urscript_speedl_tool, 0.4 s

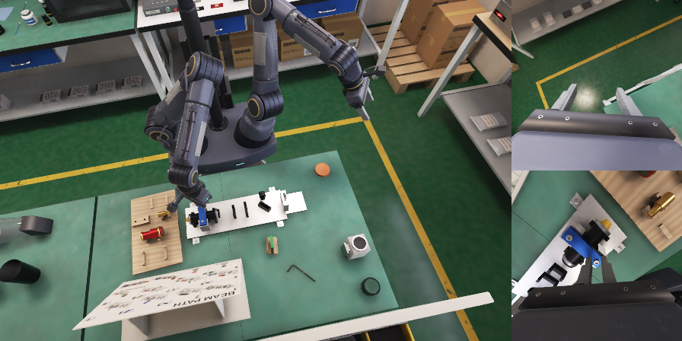R -262 961 414, 0 100 0, -88 0 48, 16. L 344 795 693, 53 84 -11, -33 8 -94, 74. Base. Camera 1049, -5 87 49, 100 6 0

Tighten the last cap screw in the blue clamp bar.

speedl(in_tool([0.001, 0.001, 0.000, 0.00, 0.00, -2.04]), a=5) # right
rq_move(217) # right
speedl(in_tool([0.000, 0.001, -0.001, 0.00, 0.00, 0.00]), a=5) # left
rq_move(83) # left
set_base([0.000, 0.000, 0.000])
